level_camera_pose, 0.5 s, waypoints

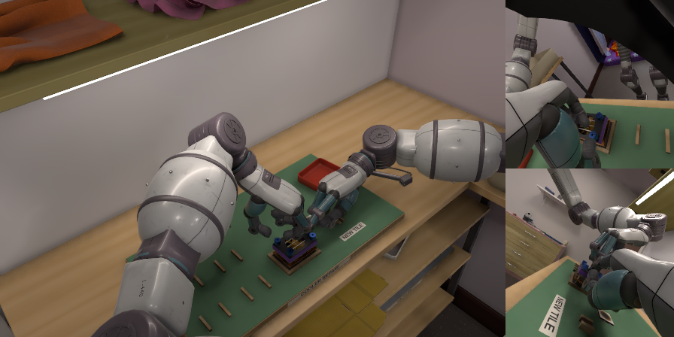R 124 775 733, -46 80 -39, -62 -61 -50, 0, tips 45 96 117, 40 136 150, 8 50 80. L 28 718 661, 0 100 0, -99 0 16, 10, tips 24 -37 133, 26 -80 135, 9 -55 93. Base. Camera 799, -2 63 78, 100 3 0
R531694433454580461438439450000t500500500i500500500m500500500 L507680415500600500401500516010t500500500i500500500m500500500 B500500500

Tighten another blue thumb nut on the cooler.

R531696433456582463436443448000i497473507 L506679415500600501410500456010i499500500
